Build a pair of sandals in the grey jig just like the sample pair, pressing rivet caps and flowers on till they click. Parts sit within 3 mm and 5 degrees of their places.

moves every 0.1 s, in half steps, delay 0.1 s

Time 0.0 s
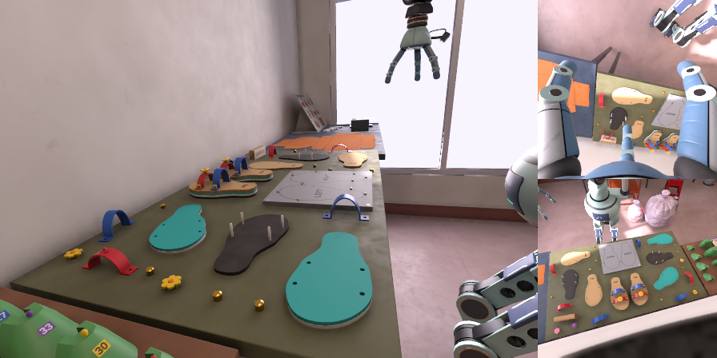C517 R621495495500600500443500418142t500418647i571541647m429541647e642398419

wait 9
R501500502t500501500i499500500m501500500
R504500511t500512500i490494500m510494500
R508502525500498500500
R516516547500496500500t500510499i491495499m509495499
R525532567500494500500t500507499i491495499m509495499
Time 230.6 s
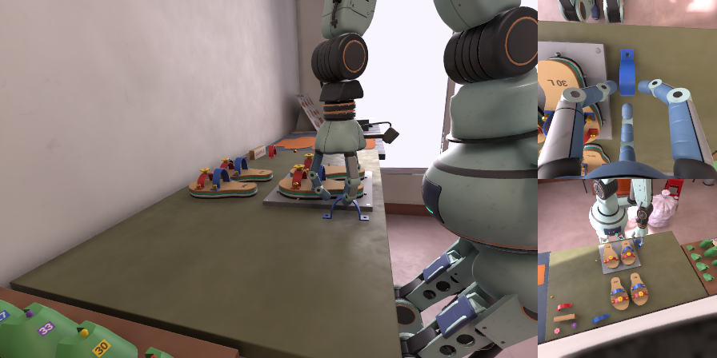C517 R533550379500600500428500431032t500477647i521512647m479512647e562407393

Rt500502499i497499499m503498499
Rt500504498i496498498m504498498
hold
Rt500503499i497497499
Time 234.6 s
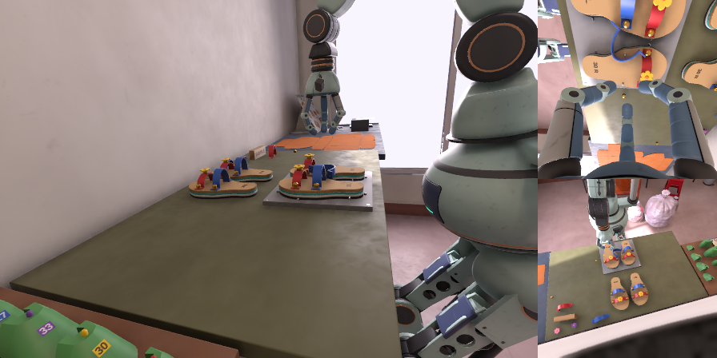C517 R536525440499600500428500569037t500473646i523513647m477513647e585398410

R492500501500496500500t500502500i498499500m502499500
R485504501500490500500t500505500i495497500m505498500
R482522498500482500500
R488542489500476500500t500505500i495497500m505497500
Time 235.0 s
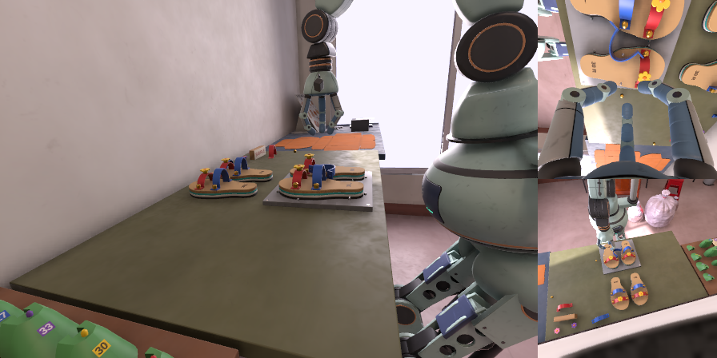C517 R533526440499600500424500565031t500477646i520512647m480512647e582399411

R512554473500472500500t500505500i496498500m504497500
R536560458502472499500t500507498i491495496m509494496
R542558462502480499500t500502500i498499500m502499500
R531548474500488500500
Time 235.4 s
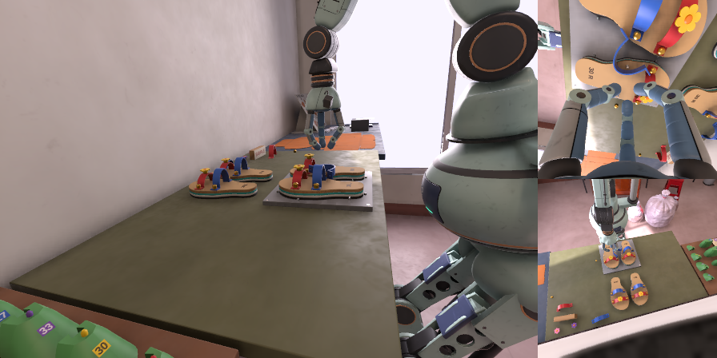C517 R536536435500600500414500551019t500482646i515509646m485509646e577401412

R517528488
hold
hold
hold
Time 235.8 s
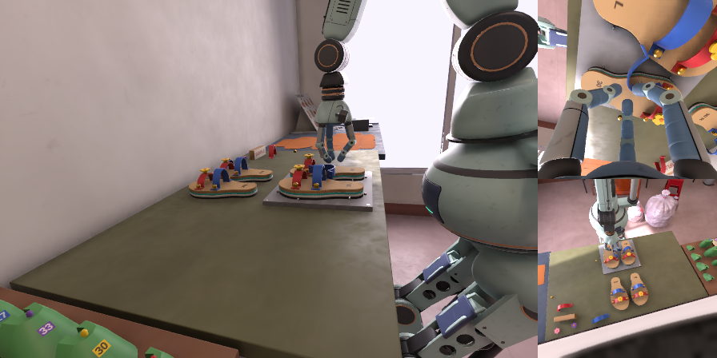C517 R541543431500600500411500546019t500482646i515509647m485509647e574402414

hold
R498504501
R496508501
R496510501
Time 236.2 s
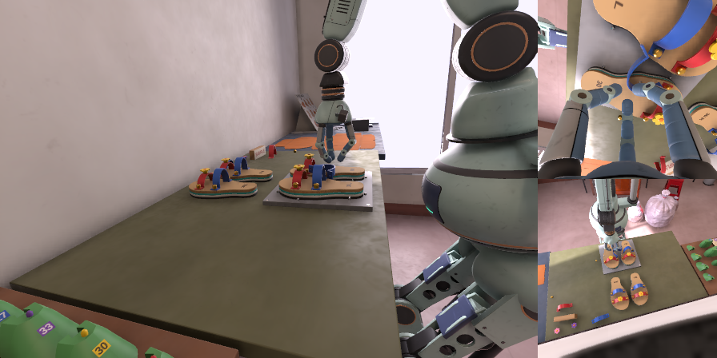C517 R540543432500600500411500546019t500482646i515509647m485509647e573402414

R498510501
R500512500
R500512500
R500512500
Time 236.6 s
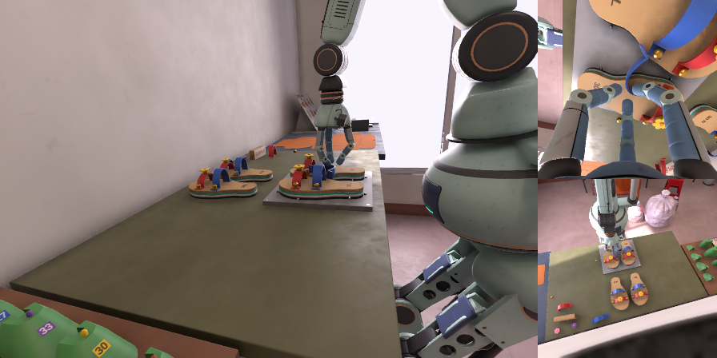C517 R540545432500600500411500546019t500482646i515509647m485509647e571404415

R500510500
R502510499
R502510499
R500508500
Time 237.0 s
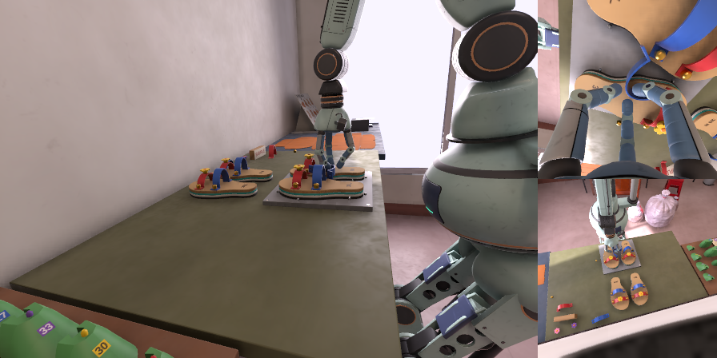C517 R540548432500600500411500546019t500482646i515509647m485509647e569405416

hold
R500502500
hold
hold
hold
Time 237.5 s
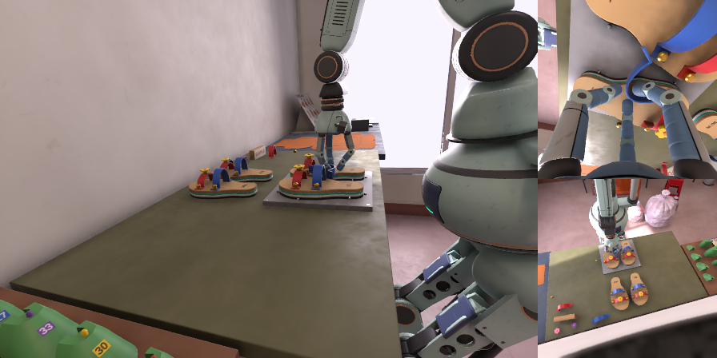C517 R540549432500600500411500546019t500482646i515509647m485509647e568406417

Rt500504500i496497500m504497500
hold
Rt500505500i495497500m505497500
Rt500505500i495497500m505497500
Rt500505500i495498500m505497500
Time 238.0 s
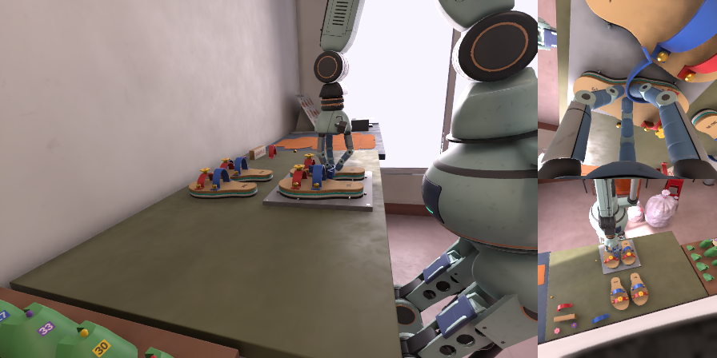C517 R540549432500600500411500546008t500488646i510506647m490506647e568406417

Rt500505500i495497500m505497500
Rt500499500i499500499m505497499
Rt500503498i495497496m505498497
Rt500504497i493496495m506497495
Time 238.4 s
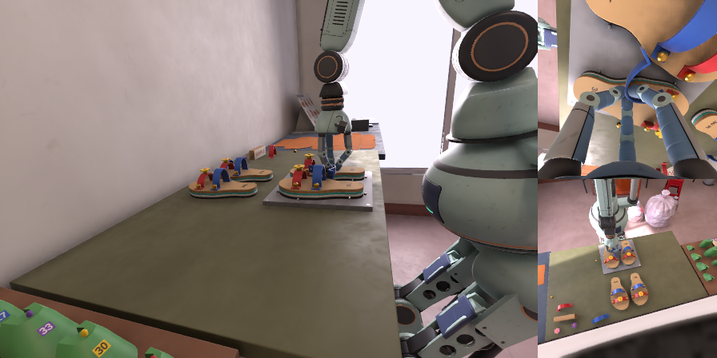C517 R540549432500600500411500546003t500489647i509505647m493503647e568406417

Rm505498497
Ri493497497
hold
hold
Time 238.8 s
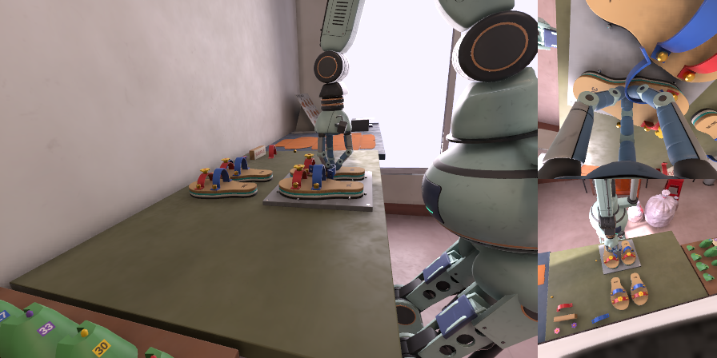C517 R540549432500600500411500546001t500491646i508504647m493503647e568406417

R500490500
R500480500
R500472500
R500468500
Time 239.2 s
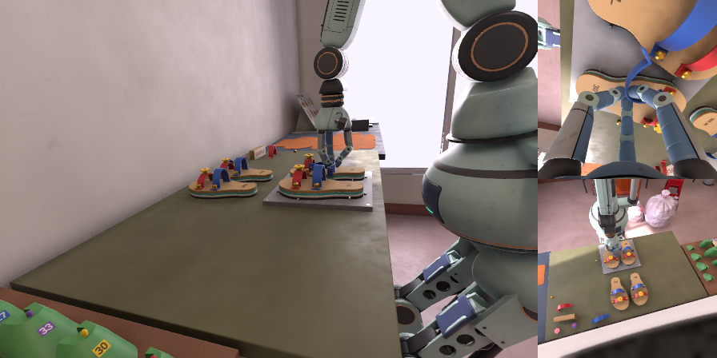C517 R540546432500600500411500546001t500491646i508504647m493503647e570404416

R500464500
R499464503
R499466511499502498500
R500470523499504498500
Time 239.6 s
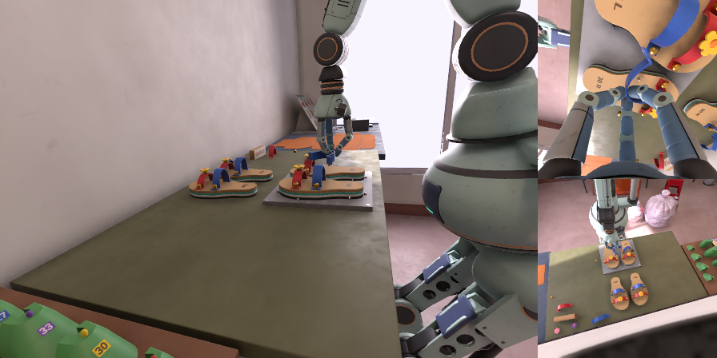C517 R540538433500600500411500547001t500491646i508504647m493503647e578400412

R499478547500508500500
R497488566500512500500
R499500583500514500500
R501510595500516500500
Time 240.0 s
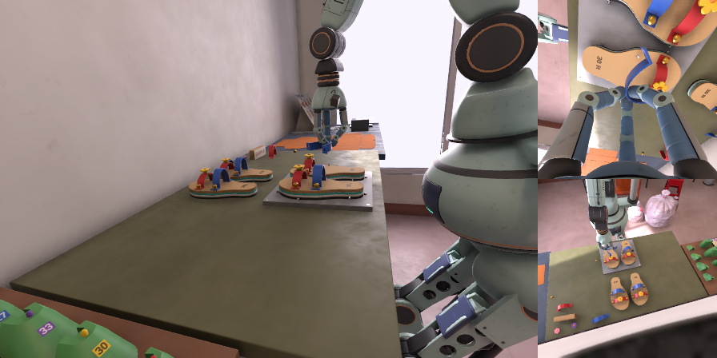C517 R540535446500600500416500554001t500491646i508504647m493503647e578401416

R504522598500518500500t500503499i494496497m506499497
R507530595502518499500
R508538592502516499500
R510542592502516499500
